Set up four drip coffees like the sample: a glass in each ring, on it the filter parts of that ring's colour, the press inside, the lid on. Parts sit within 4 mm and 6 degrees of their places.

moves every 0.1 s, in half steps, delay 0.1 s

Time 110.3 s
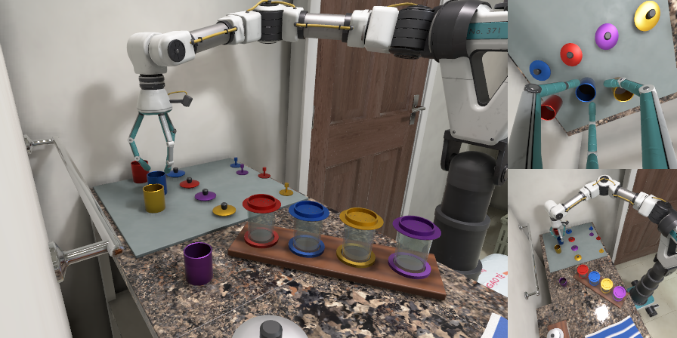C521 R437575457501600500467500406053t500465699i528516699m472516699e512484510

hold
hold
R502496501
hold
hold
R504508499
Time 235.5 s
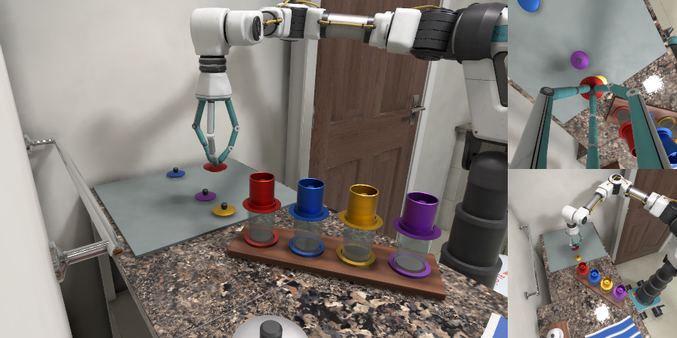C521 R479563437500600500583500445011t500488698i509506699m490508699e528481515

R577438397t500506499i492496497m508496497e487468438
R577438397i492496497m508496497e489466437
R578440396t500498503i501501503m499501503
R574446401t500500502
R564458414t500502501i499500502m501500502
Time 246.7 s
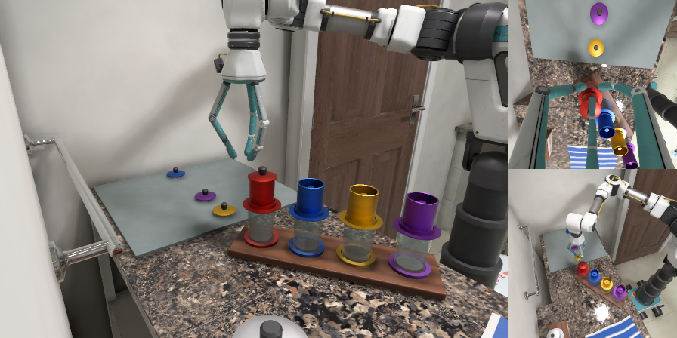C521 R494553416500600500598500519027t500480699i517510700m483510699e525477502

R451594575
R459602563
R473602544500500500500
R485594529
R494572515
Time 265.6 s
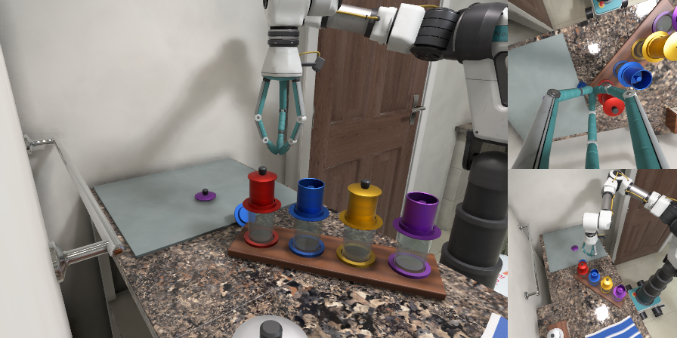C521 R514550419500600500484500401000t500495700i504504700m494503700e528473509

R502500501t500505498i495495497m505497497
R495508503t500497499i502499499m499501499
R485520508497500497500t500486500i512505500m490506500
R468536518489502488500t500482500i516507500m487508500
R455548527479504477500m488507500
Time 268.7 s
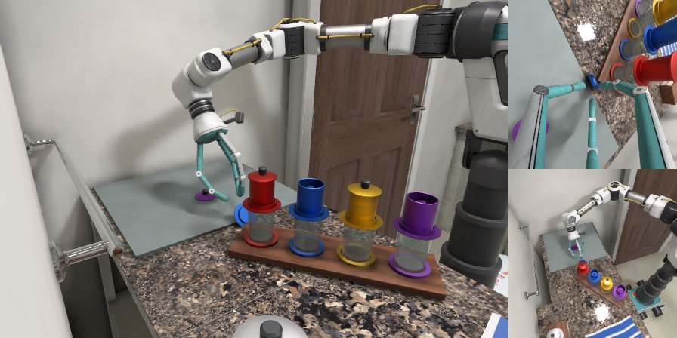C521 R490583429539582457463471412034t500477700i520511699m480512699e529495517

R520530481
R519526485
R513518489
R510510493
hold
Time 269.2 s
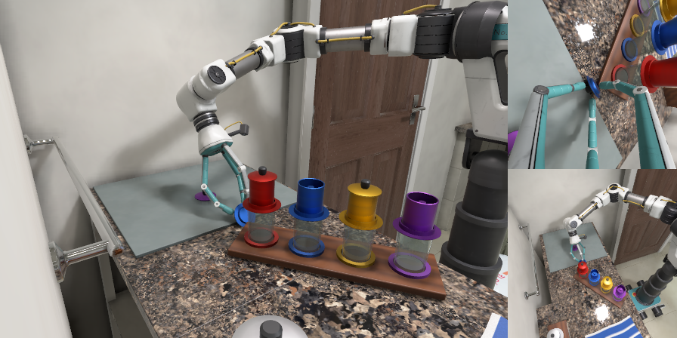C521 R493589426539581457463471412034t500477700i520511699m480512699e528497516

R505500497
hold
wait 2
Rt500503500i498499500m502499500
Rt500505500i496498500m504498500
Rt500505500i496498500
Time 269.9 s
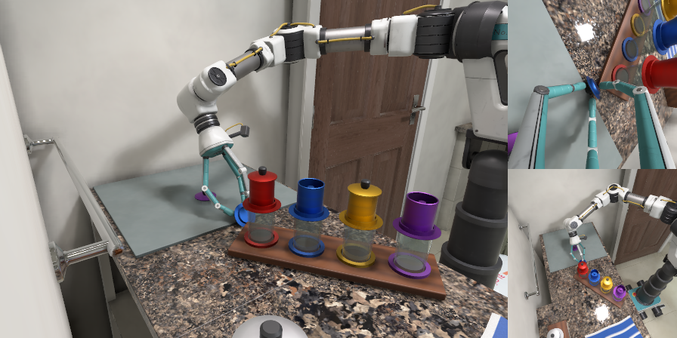C521 R493589425539581457463471412031t500479700i519511699m481511699e528498516

Rt500505500i496498500m504498500
Rt500505500i496498500m504498500
Rt500505500i496498500
Rt500505500i496498500m503498500
Rt500505500i496497500m503498500
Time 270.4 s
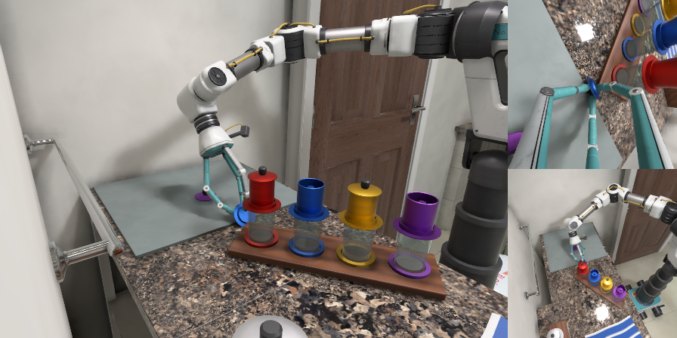C521 R493589425539581457463471412017t500487700i513508700m486508699e528498516

Rt500501500i500499500m504498500
Ri500500499m504498500
Rm504498500
Rm504498500
Ri499500500m505498500
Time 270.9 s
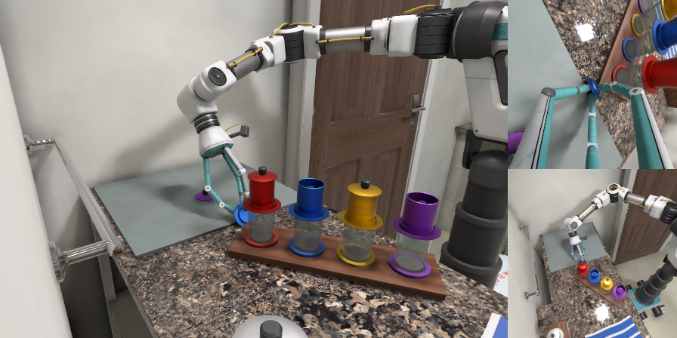C521 R493589425539581457463471412013t500488700i514508700m490505700e528498516

Rm505498500
Rt500504499i496498499m504498498
Rt500509497i489494496m509495495
Rt500513495i483490493m515492492
Rt500511495i481489492m515493493
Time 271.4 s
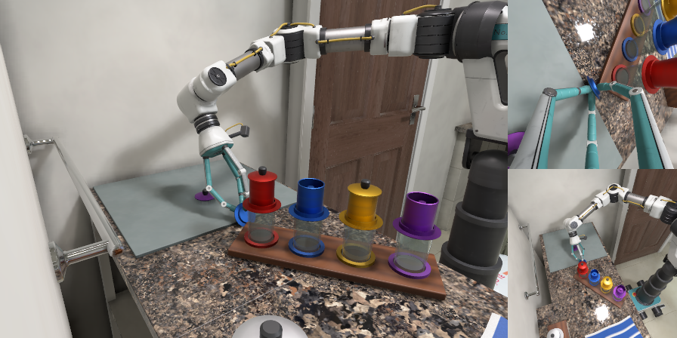C521 R493589425539581457463471412007t500493698i514508700m495502698e528498516

Rm515494494
hold
Rt500510497
hold
hold
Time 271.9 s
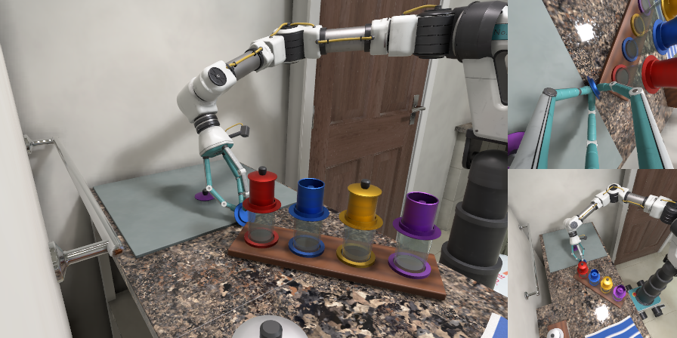C521 R493589425539581457463471412005t500494698i514508699m495501698e528498516

R499486504
R495474509501498502500
R489458516506496508500e498478501
R486448521513492514500m515495494
R487446523519490520500
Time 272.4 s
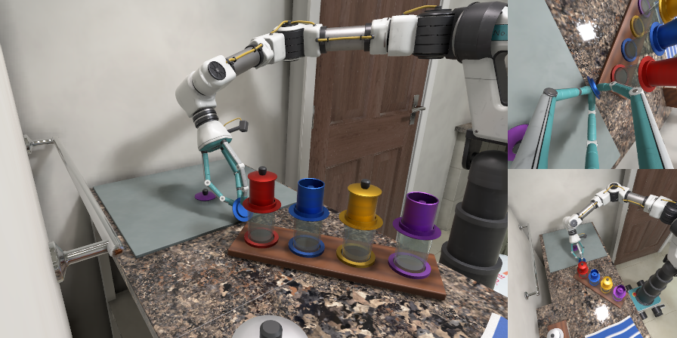C521 R492586427538583459465472411005t500494698i514508699m495501698e528496516

R493454523524490524500
R499466525526490526500
R505478524528490527500
R508484523528490527500m516496494
R510486524530490527500
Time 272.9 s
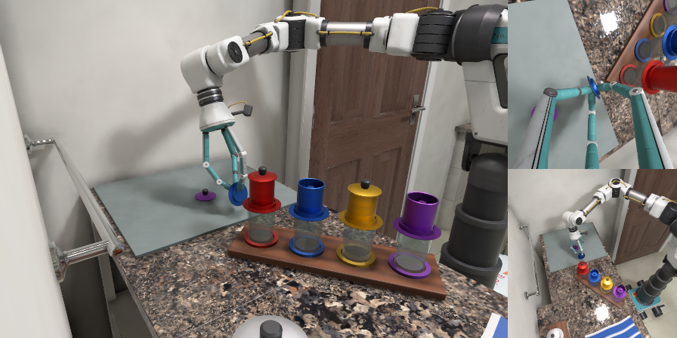C521 R489579433525594476475483405005t500494698i514508699m495501698e529490519

R510486524529492529500
R510484524529492529500
R510486524527494529500
R510488524527494529500e501486502
R510494522527496529500e498488493
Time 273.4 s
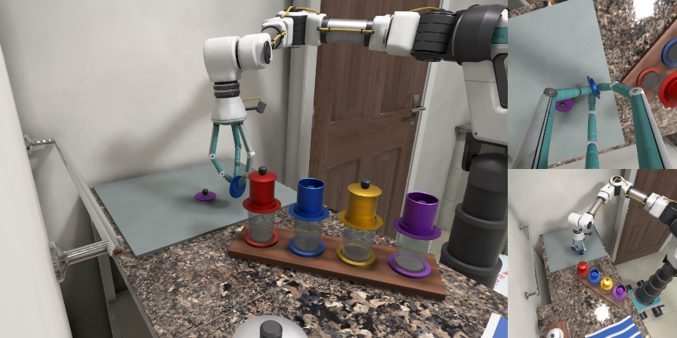C521 R489577440506600497483498402005t500494698i514508699m495502698e530487520

R513498520529498529500
R515504519529498529500
R518504518527500529500
R518508518527500529500m516497494
R518510518527502529500
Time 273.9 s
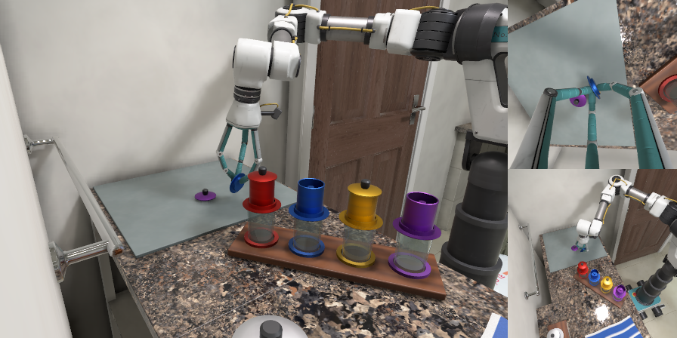C521 R490578446486598517483514403005t500494698i514508699m496502698e529485518

R518512518527502529500
R518510516527504531500
R518510518525504530500
R516510517525506530500e487510459
R516512517525506530500e486508454
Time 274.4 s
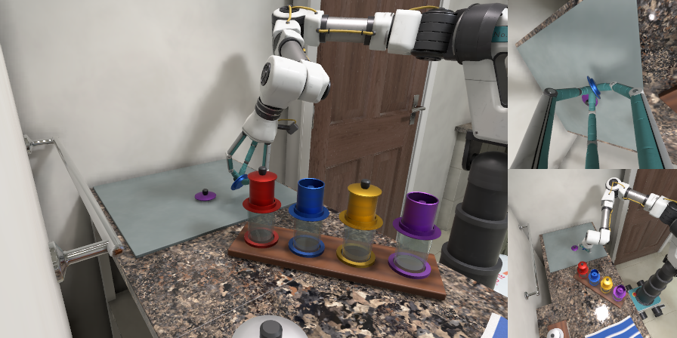C521 R492580451467588535476528407005t500494698i514508699m496502698e527486512

R516512517525508530500
R516512517522508531500
R515512519522508531500
R514510517519508526500t500508497i480489492m516498495
R511506512515506521500
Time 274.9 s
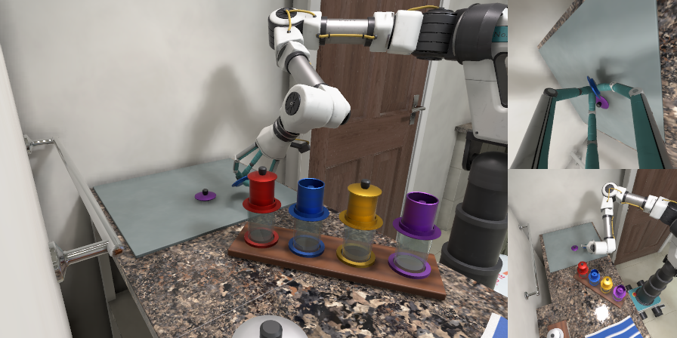C521 R493582456452572551464537414005t500494698i514508699m496502698e524489502

hold
hold
R503498503501502502500
R504498501
hold
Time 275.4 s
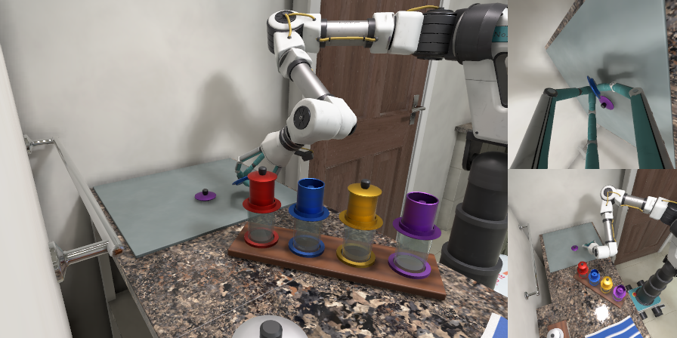C521 R494582457449565556459538417005t500494698i514508699m496502698e523491497

hold
R504508499
R504518501
R502524501
R502524499
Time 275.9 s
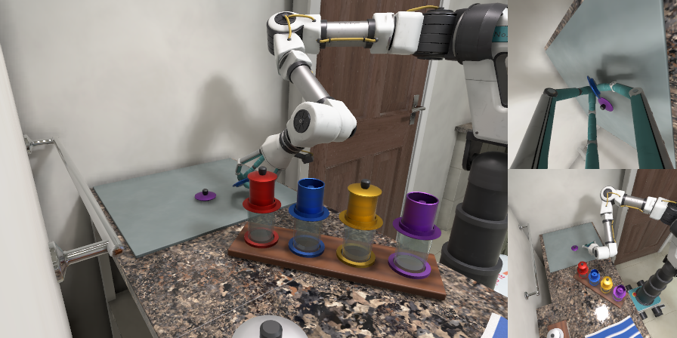C521 R494584457449565556459538417005t500494698i514508699m496502698e523492496

R502518499
R502514499
hold
hold
hold
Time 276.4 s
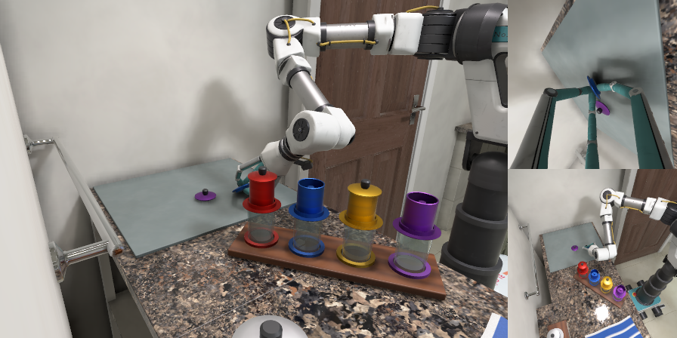C521 R494588457449565556459538417005t500494698i514508699m496502698e523494495

hold
Rt500504499i490494496m509499497
Rt500499500i500500501m500500501
Ri501500500m499501500
Rt500499500i501501500m499501500
Rt500498500i501501499m498501499
Rt500497500i501501500m498502500
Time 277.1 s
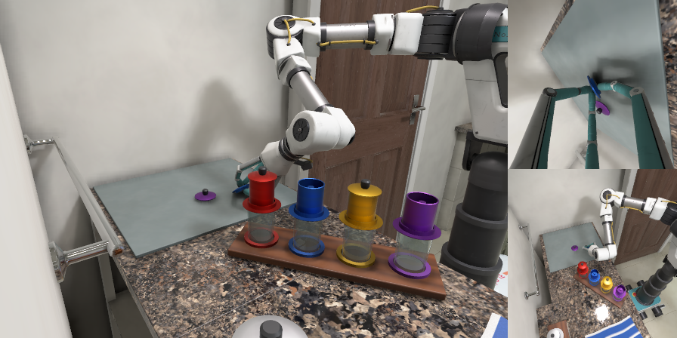C521 R494588457449565556459538417009t500492698i516509700m494503699e523494495

Rt500490500i506503499m490506500
Rt500491501i505503500
Rt500493501i504502500m493504501
Rt500497501m497502501
R507498496
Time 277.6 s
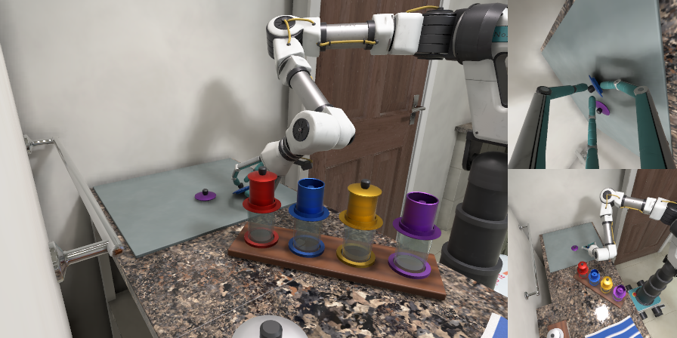C521 R494588457449565556459538417028t500482699i522513699m484509699e523494495

R513496489
R525494478
R535494466i499499500e496496470
R536490462497498497500i498499500
R532482468494496492500i497498500
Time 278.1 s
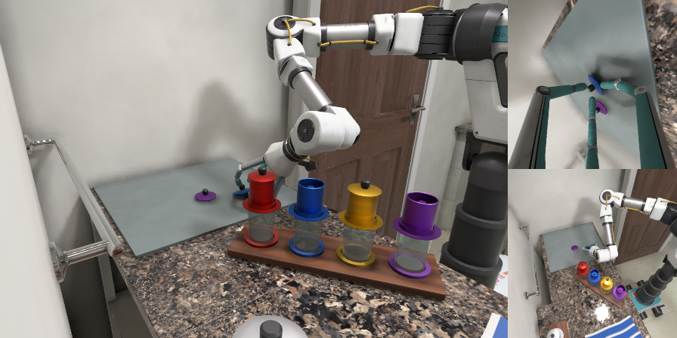C521 R497588454449565556459538417030t500481699i522513700m483510700e522495492

R523472479490492485500i497498500
R513464489485490479500i497498500
R504460499481488474500
R501460502479488473500
R496466507477488471500
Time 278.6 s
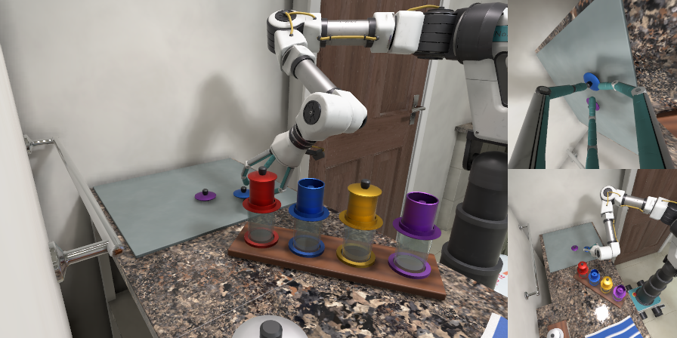C521 R501583450454575548467536412027t500481699i517510699m483510700e523490497

R490478514477490472500
R486488519477490472500
R483494522477492472500
R481496522475492472500
R481496522475492472500
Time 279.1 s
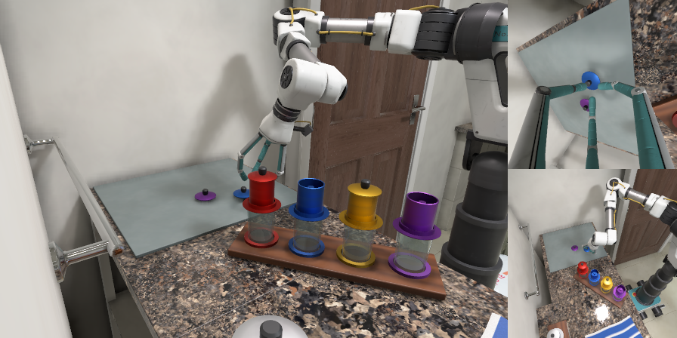C521 R500580451467589531481526405026t500481699i517510699m483510700e528487516

R481498524475494472500
R481500524475494472500
R481504524475496472500
R479506523475496472500
R481506522478498475500
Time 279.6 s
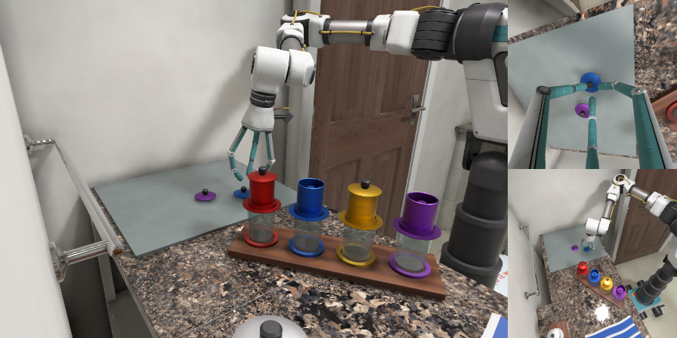C521 R496581455486598513489511401026t500481699i517510699m483510700e535488530

R484504518481500478500
R490502512485500485500
R496500507
hold
hold
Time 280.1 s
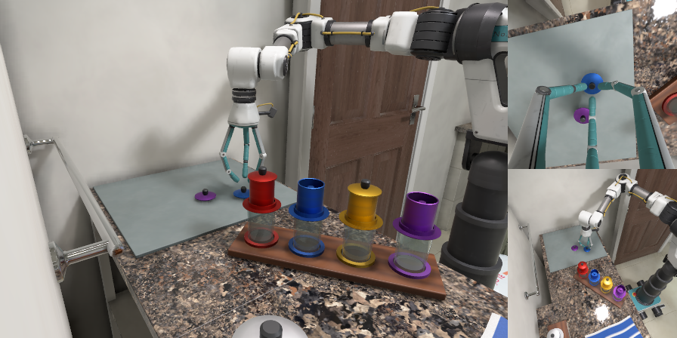C521 R494583458500600500491500400026t500481699i517510699m483510700e539489536

hold
R502512499e498494493
R502524499502500501500e494498492
R502534499
R502534499
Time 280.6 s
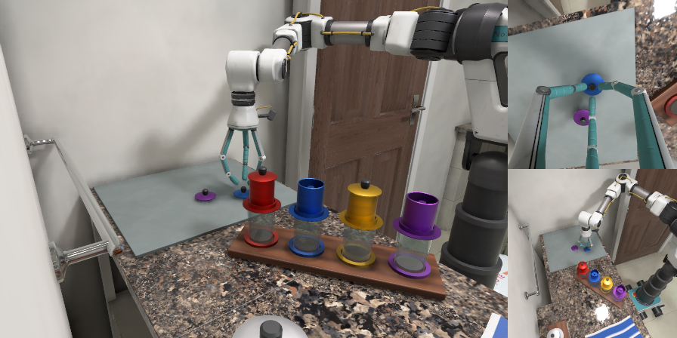C521 R494585458500600500491500400026t500481699i517510699m483510700e538489535

R502528499
R502520501
hold
hold
R504498499
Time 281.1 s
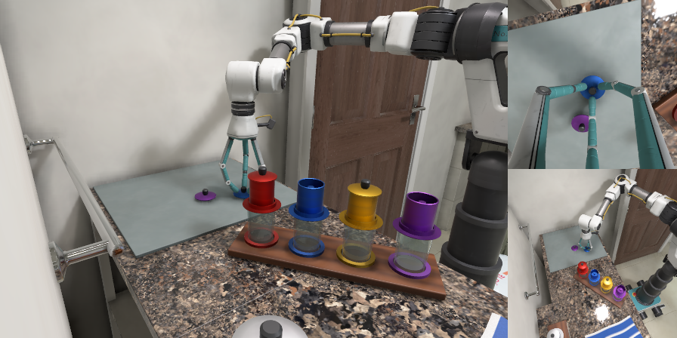C521 R493591458500600500491500400026t500481699i517510699m483510700e537490534

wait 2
Rt500505500i496498500m504498500
hold
Rt500505500i496498500m505497500
Rt500505500i496498500m504497500
Rt500505500i496498500m504497500
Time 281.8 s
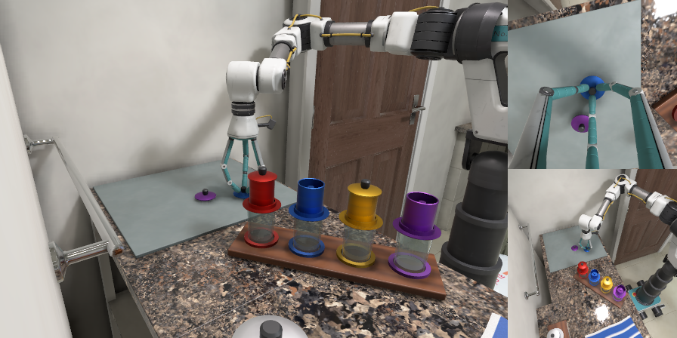C521 R494591458500600500491500400016t500486699i513508699m488507700e537490534

Rt500501500i496497500m505497500
Rt500503498i495497498m505497498
Rt500508497i490494496m510494496
Rt500512495i486492493m514492493
Rt500511496
R502492501i487492494
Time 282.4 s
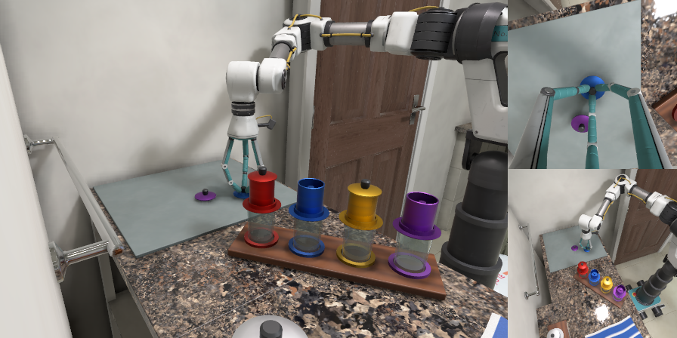C521 R494591458500600500491500400011t500488699i511506699m490505700e537490534

R502480499
R506458493
R513434483
R524414461
R534404439
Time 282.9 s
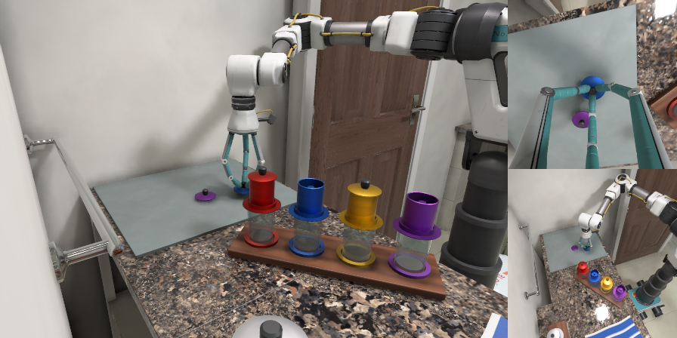C521 R494586457500600500491500400011t500489699i511507699m490506699e538489534

R545404417e479464463
R552410405e473460449
R557416396e470458437
R560422392e469458427
R561428391
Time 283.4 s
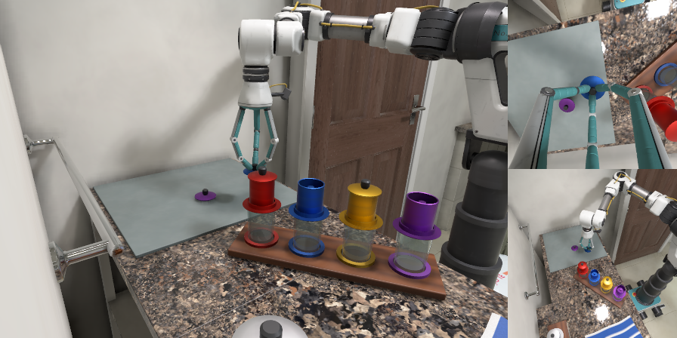C521 R502567441500600500491500400011t500489699i511507699m490506699e533482526

R561428389
R563432389
R564432387e480456409
R564436387e485454402
R564438387e489456401
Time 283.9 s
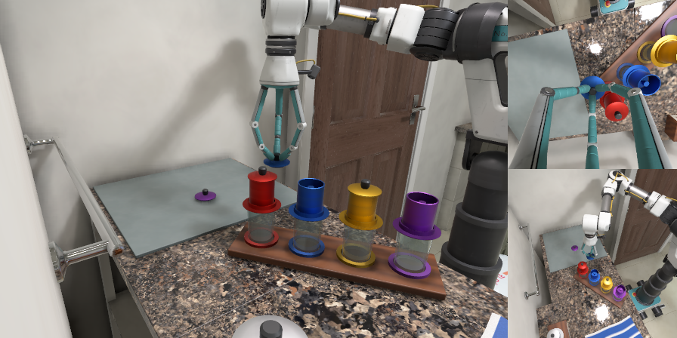C521 R514553418500600501491501400011t500489699i511507699m490506699e527473508

R561448391e493464402
R556462400e496472412
R546482420
R532500447
R518512472
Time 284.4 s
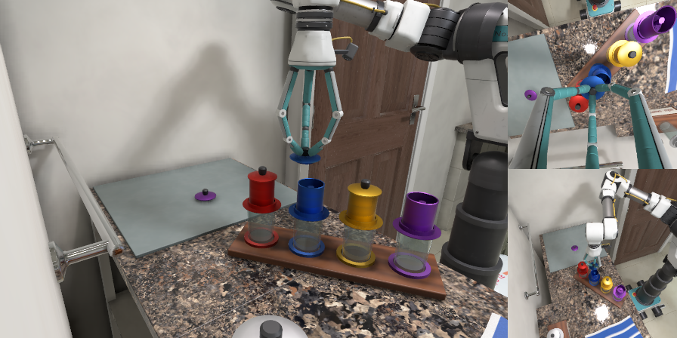C521 R525544396500600501491501400011t500489699i511507699m490506699e526465487

R510516488498500499500
R505512497
hold
hold
hold
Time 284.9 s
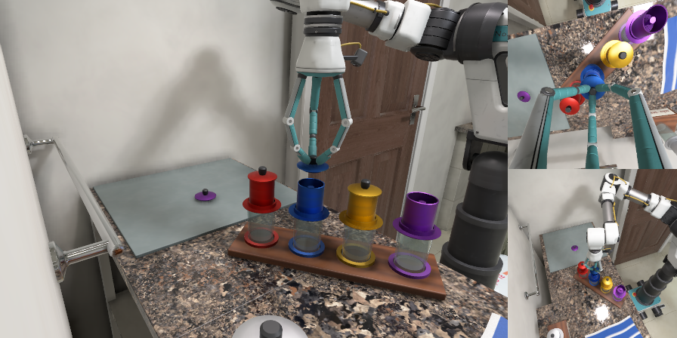C521 R527547393500600500491500400011t500489699i511507699m490506699e525466484

R504510499
R504522499
R504532501
R502534501
R502530499
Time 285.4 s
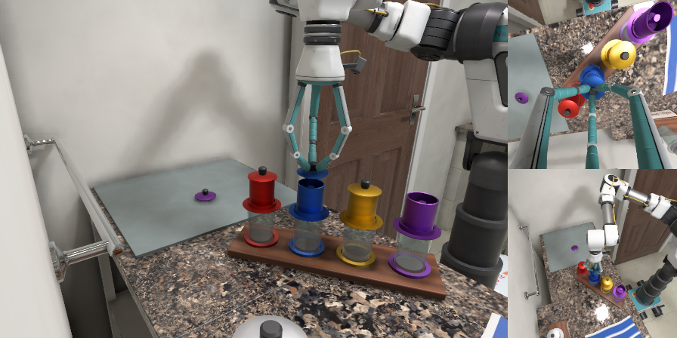C521 R527550393500600500491500400011t500489699i511507699m490506699e525468484

R504524499
R504516499
R504512499
hold
hold
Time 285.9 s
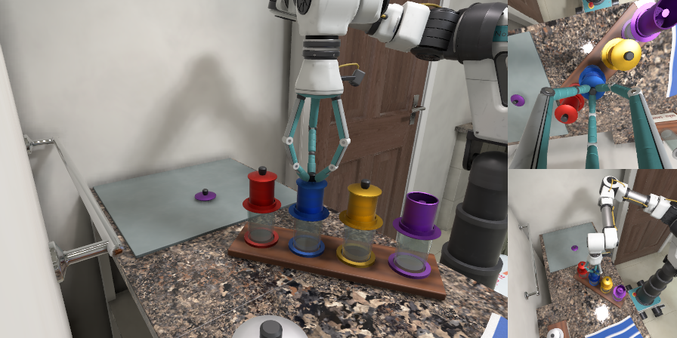C521 R527555393500600500491500400011t500489699i511507699m490506699e524470484

hold
Rt500505499i493495498m507496498
Rt500499500i500500501m500500501
Ri501501500m499500500
Rt500499500i501501500m499501500
Rt500498500i502501499m498501499
Rt500497500
Rt500495500i505502500m494503500
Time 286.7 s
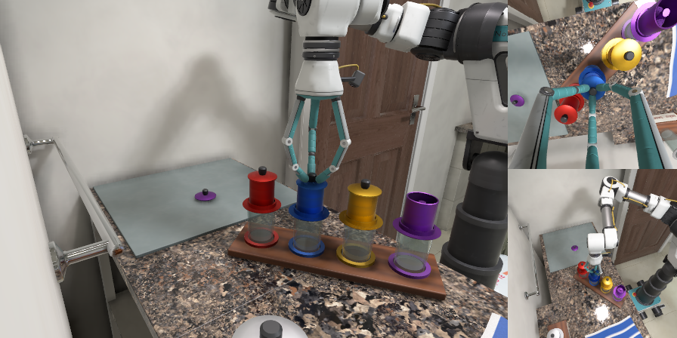C521 R527555393500600500491500400015t500486699i513508699m488507699e524471483

Rt500496500m493504500
Rt500497501m493504501
Ri502501501m496502501
R502492501t500499500m501500500
R502480501i502502501m502499500
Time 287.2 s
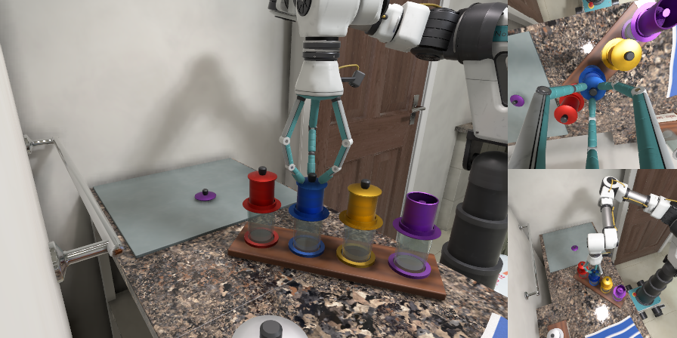C521 R528555393500600500491500400028t500481700i517509699m480511700e524471483

R499462504i500501500e505478510
R490440512i499500500e508472517
R470440533
R443460561
R422492582
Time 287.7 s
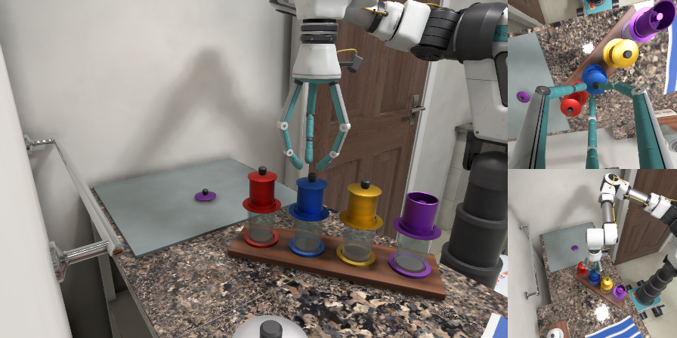C521 R525548395500600500491500400028t500480699i518510700m482510700e525467486

R411518593e505526585
R408536594502500501500
R411546593
R413552592
R413554592
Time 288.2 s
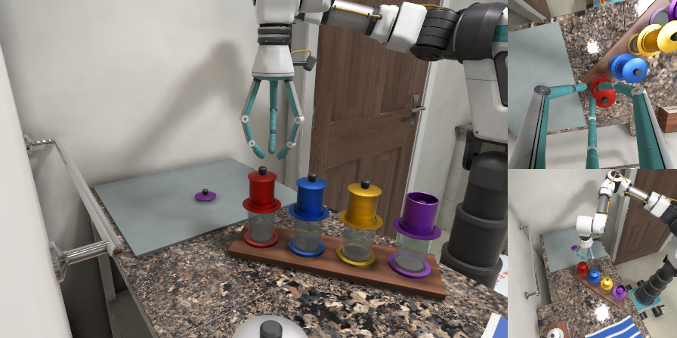C521 R508551413501600500491500400028t500480699i517510700m482510700e526472502

R413556592e511534557
R413554592
R413554592
R413556592
R414560590
